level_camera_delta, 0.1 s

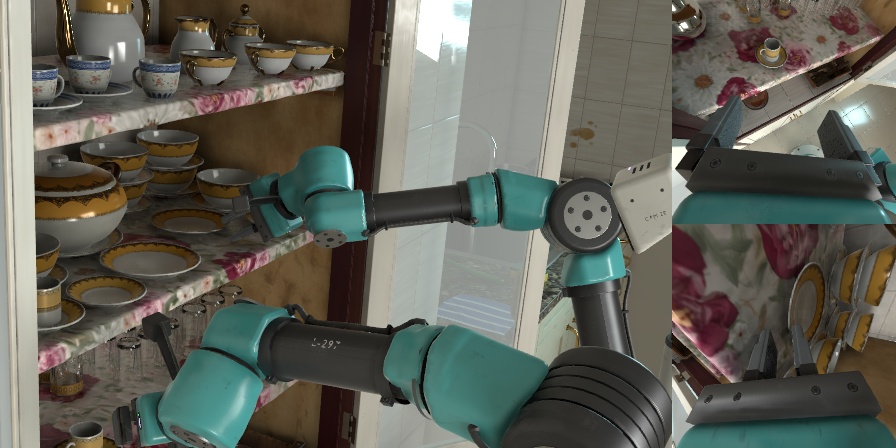R -128 467 1484, -73 57 38, -50 -82 27, 22. L -160 557 991, -36 54 76, 90 -1 43, 94. Camera 1815, 2 29 96, 100 -7 0

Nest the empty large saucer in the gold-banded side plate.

R481502513500507500500 L500500500
